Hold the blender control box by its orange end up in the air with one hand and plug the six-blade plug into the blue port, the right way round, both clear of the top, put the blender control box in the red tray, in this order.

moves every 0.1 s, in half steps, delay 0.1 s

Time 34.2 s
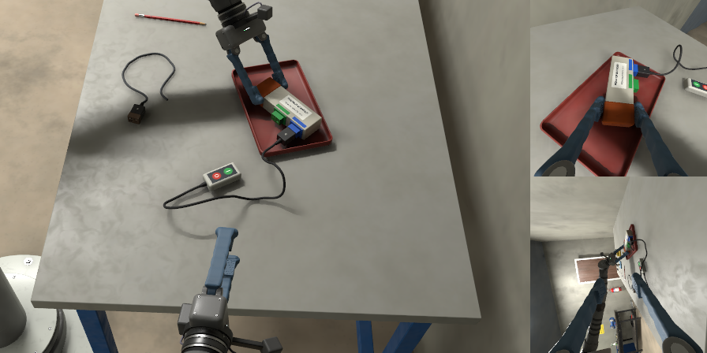C555 R502726375514516598508598483052e425669296 L522759489547569445425498433055e411697511

hold
L500500500500500500519
hold
hold
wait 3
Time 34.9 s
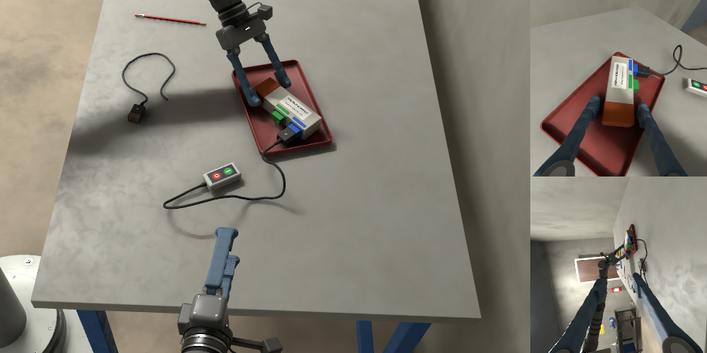C555 R502726375514516598508598483052e425669296 L522759489547569445425498433074e411697511

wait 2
L495484505
L489464511
L476438515
L466420516
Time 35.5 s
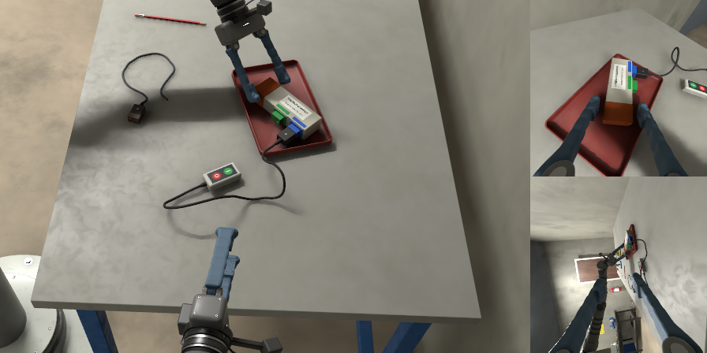C555 R502726375514516598508598483052e425669296 L521756490547569446426498433074e409698514

L458412513
L452410510
L449410506
L449412504
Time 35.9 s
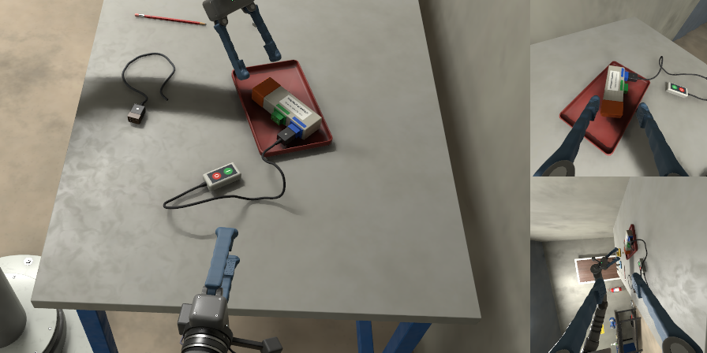C555 R502726375514516598508598483052e425669296 L514741492548569446426499433074e401701529

L457424503
L469440504e482490528
L481464504
hold
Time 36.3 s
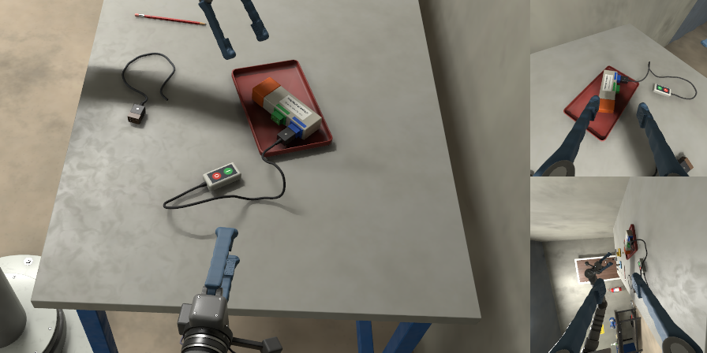C555 R502726375514516598508598483052e425669296 L507728493548569446426499433074e395700538

L498496500
hold
hold
hold
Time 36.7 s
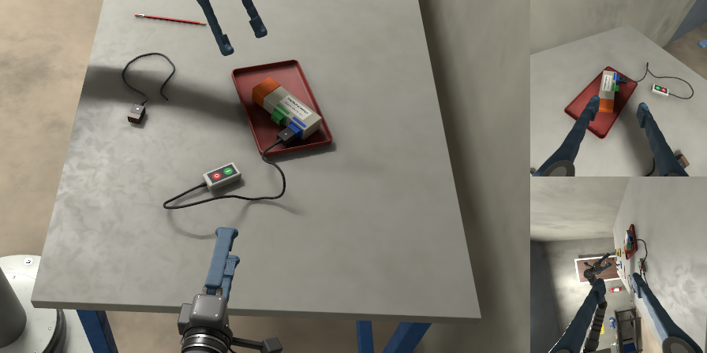C555 R502726375514516598508598483052e425669296 L507727493547569445425498433074e395700538

hold
hold
hold
hold
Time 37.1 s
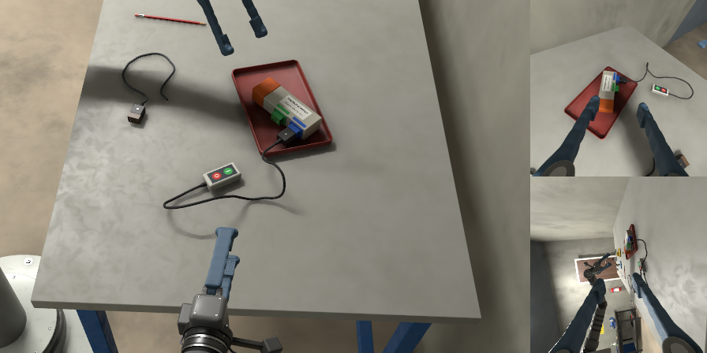C555 R502726375514516598508598483052e425669296 L507727493547569445425498433074e395700538

hold
hold
hold
hold
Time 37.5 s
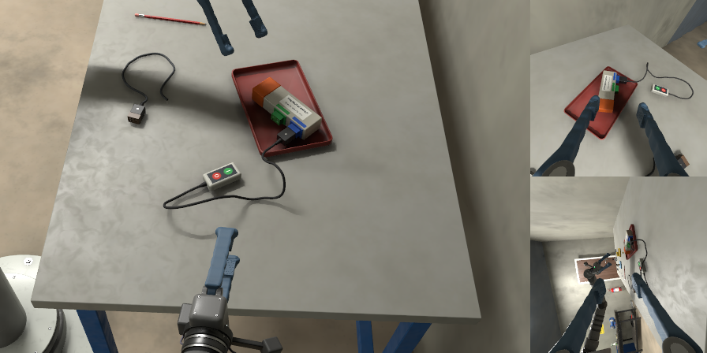C555 R502726375514516598508598483052e425669296 L507727493547569445425498433074e395700538

done
